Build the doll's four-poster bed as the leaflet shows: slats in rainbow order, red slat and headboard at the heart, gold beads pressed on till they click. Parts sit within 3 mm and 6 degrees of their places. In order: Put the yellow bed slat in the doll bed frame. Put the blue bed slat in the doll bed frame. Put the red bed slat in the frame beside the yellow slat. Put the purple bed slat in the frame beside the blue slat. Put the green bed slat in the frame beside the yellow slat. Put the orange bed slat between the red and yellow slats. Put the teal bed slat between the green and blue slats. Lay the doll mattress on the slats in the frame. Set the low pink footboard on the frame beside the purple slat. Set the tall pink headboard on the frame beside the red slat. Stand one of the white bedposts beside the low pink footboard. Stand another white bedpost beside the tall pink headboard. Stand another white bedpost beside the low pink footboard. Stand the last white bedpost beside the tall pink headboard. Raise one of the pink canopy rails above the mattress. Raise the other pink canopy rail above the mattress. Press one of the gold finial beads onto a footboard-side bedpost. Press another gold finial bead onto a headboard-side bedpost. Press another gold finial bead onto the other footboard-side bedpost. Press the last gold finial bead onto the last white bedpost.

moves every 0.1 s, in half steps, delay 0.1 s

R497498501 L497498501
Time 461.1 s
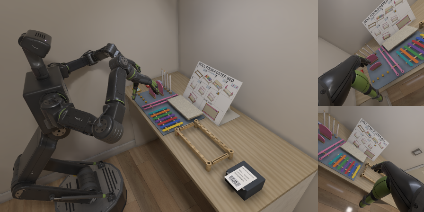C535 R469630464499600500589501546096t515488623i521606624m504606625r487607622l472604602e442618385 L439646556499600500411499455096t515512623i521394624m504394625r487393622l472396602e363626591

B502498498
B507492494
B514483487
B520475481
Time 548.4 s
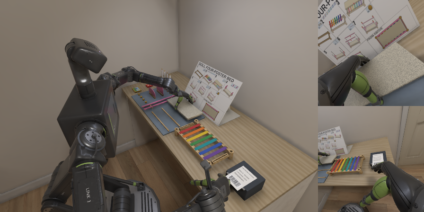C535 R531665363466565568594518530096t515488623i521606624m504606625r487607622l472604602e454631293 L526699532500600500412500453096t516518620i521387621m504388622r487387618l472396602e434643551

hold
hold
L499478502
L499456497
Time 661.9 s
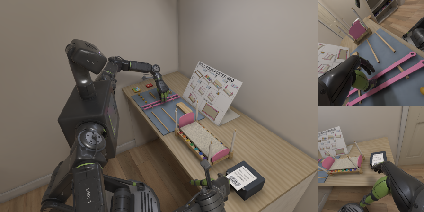C535 R531664363466565568594518530096t515488623i521606624m504606625r487607622l472604602e454632293 L488697554502600497453503588018t515470624i523437625m506437625r490460566l479461560e414625556

hold
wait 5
L501498498
hold
L499498497
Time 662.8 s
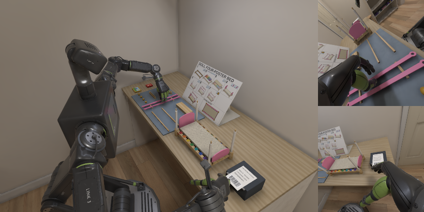C535 R531664363466565568594518530096t515488623i521606624m504606625r487607622l472604602e454632293 L489697555502600498452503588018t515470624i523437625m506437625r490460566l479461560e414625556

hold
hold
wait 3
L501510498498502499500
L504518497
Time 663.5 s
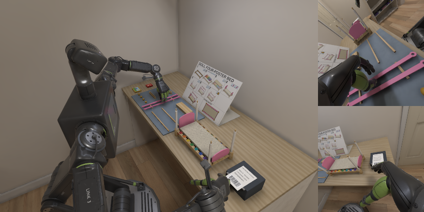C535 R531664363466565568594518530096t515488623i521606624m504606625r487607622l472604602e454632293 L489697554502600497453503588018t515470624i523437625m506437625r490460566l479461560e414625556

L501518498497500501500
L500514500
L501512498
L499510497
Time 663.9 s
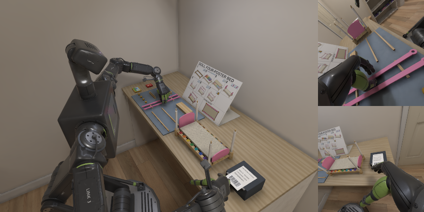C535 R531664363466565568594518530096t515488623i521606624m504606625r487607622l472604602e454632293 L489702554502600496453505588018t515470624i523437625m506437625r490460566l479461560e416628556

hold
L498500499
hold
Lt500496500i500505500m500505500
hold
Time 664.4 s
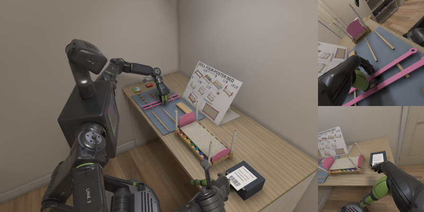C535 R531664363466565568594518530096t515488623i521606624m504606625r487607622l472604602e454632293 L489703554502600496453505588018t515470624i523437625m506437625r490460566l479461560e416628556

Lt500496500i500505500m500505500
Lt500496500i500505500m500505500
Lt500501500i500505500m500501500
L500498500t500497499i500501499m500502499r500500499l500500499
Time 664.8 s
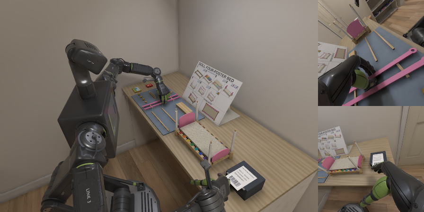C535 R531664363466565568594518530096t515488623i521606624m504606625r487607622l472604602e454632293 L489703554502600496453505588009t515467625i524442626m506442626r490460566l479461560e416628556

Lr500500498l500500498
Lr500500497
Ll501500498
hold
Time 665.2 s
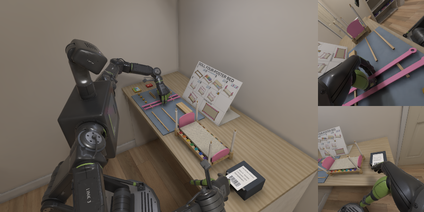C535 R531664363466565568594518530096t515488623i521606624m504606625r487607622l472604602e454632293 L489703554502600496453505588009t515467624i524442625m506443626r490460564l478461558e416628556

hold
L498474499
L500446500
L499422502
L498406499
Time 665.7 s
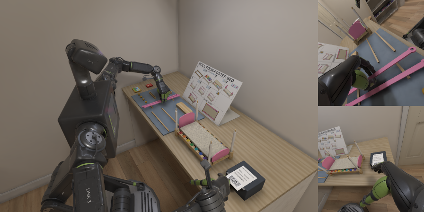C535 R531664363466565568594518530096t515488623i521606624m504606625r487607622l472604602e454632293 L489697554502600496453505588009t515467624i524442625m506443626r490460563l479461557e415626556

L500398500
L500392500
L502390496
L509394487
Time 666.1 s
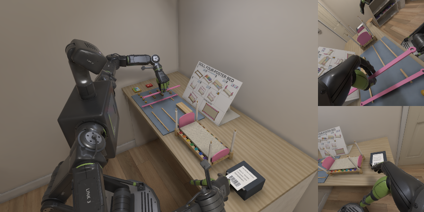C535 R531664363466565568594518530096t515488623i521606624m504606625r487607622l472604602e454632293 L489676554502600496453504588009t515467624i524442625m506443626r490460563l479461557e411621556

L522406471
L530422457500496500500
L531446455500482500500
L531466455500470500500
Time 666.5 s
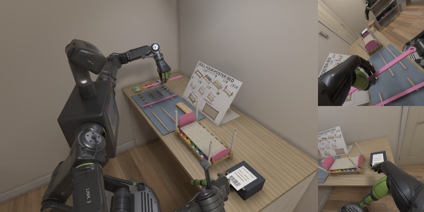C535 R531664363466565568594518530096t515488623i521606624m504606625r487607622l472604602e454632293 L493655549502600496452504588009t515467624i524442625m506443626r490460563l479461557e414622556

L534480450498464499500
L540486442498462499500
L548492431498462499500
L553496422498464499500e530516503
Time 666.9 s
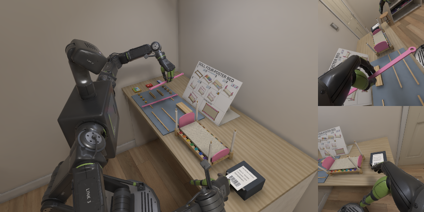C535 R530664363466565568594518530096t515488623i521606624m504606625r487607622l472604602e454632293 L501650538502600497432504573009t515467624i524442625m506443626r490460563l479461557e414622556

L555498418500464500500e545518501
L558498417500462500500
L557498419498462499500
L555498418498464499500
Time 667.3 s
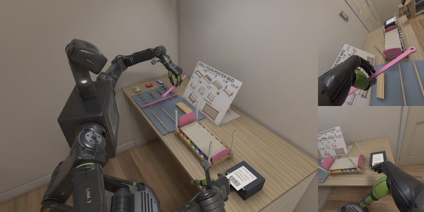C535 R531665363466565568594518530096t515488623i521606624m504606625r487607622l472604602e454631293 L513650520502600498414503551009t515467624i524442625m506443626r490460563l479461557e425626556

L553496417500464500500
L554496420500462500500
L554498420501462498500
L552498419501464498500
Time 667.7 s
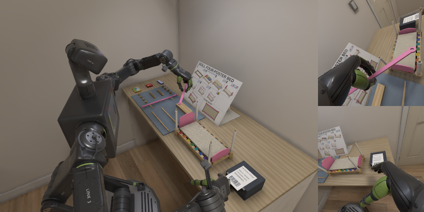C535 R531665363466565568594518530096t515488623i521606624m504606625r487607622l472604602e454631293 L526650502503600498403503525009t515467624i524442625m506443626r490460563l479461557e444632550

L552498419498462499500e599502442
L554498420498462499500e597496434
L554496420501464498500
L554498420500464500500
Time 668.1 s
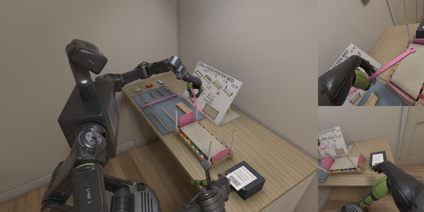C535 R531665363466565568594518530096t515488623i521606624m504606625r487607622l472604602e454631293 L538651485503600498400503497009t515467624i524442625m506443626r490460563l479461557e466633538

L553498422500462500500
L550498423500464500500
L550498424501466498500
L546500431501468498500
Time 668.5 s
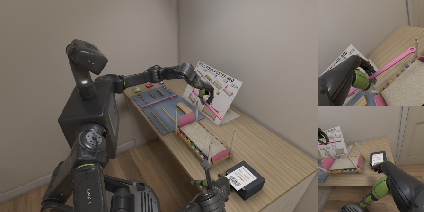C535 R531665363466565568594518530096t515488623i521606624m504606625r487607622l472604602e453632293 L550651467503600499405502469009t515467624i524442625m506443626r490460563l479461557e484631517

L532508453500478500500
L515514476500488500500
L504510493499494497500
hold
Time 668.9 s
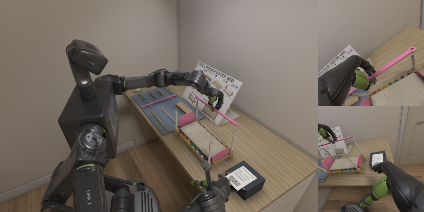C535 R531665362466565568594518530096t515488623i521606624m504606625r487607622l472604602e453632293 L558652456502600501412502453009t515467624i524442625m506443626r490460563l479461557e491630502

hold
L499498502
hold
hold
